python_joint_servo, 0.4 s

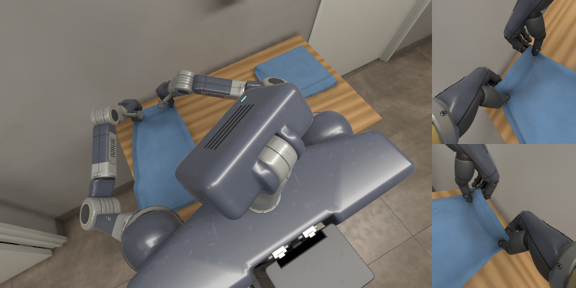R joints 14 66 -74 67 44 -59 32, 634 9 914, 4 5 -100, 93 38 5, 1, tips 13 35 124, 17 51 125, 3 51 125, -13 48 122, -28 49 109. L joints 33 60 -63 69 60 -61 -9, 638 139 913, 2 -6 -100, -83 55 -5, 0, tips 17 -41 124, 21 -59 126, 4 -53 126, -13 -49 122, -28 -51 110. Torso joints 587. Base. Camera -51 105 1794, 42 -17 -89, -51 -86 -7
right.servo_j([0.242, 1.160, -1.289, 1.175, 0.762, -1.022, 0.556])
right.gripper.move(0.001)
right.move_thumb(0.013, 0.035, 0.124)
right.move_index(0.017, 0.051, 0.125)
right.move_middle(0.003, 0.051, 0.125)
right.move_ring(-0.013, 0.048, 0.122)
right.move_little(-0.028, 0.049, 0.109)
left.servo_j([0.571, 1.043, -1.098, 1.196, 1.045, -1.068, -0.163])
left.gripper.move(0.000)
left.move_thumb(0.017, -0.041, 0.124)
left.move_index(0.021, -0.059, 0.126)
left.move_middle(0.004, -0.053, 0.126)
left.move_ring(-0.013, -0.049, 0.122)
left.move_little(-0.028, -0.051, 0.110)
torso.move(0.587)
base.move(0.000, 0.000, 0.000)

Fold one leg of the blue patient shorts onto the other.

right.servo_j([0.318, 1.163, -1.325, 1.407, 0.642, -1.097, 0.693])
right.move_thumb(0.018, 0.059, 0.115)
right.move_index(0.019, 0.036, 0.120)
right.move_middle(0.005, 0.045, 0.122)
right.move_ring(-0.013, 0.047, 0.122)
left.servo_j([0.695, 1.009, -1.132, 1.440, 0.973, -1.085, -0.074])
left.move_thumb(0.018, -0.061, 0.115)
left.move_index(0.020, -0.046, 0.121)
left.move_middle(0.004, -0.045, 0.122)
base.move(0.000, 0.000, -0.001)
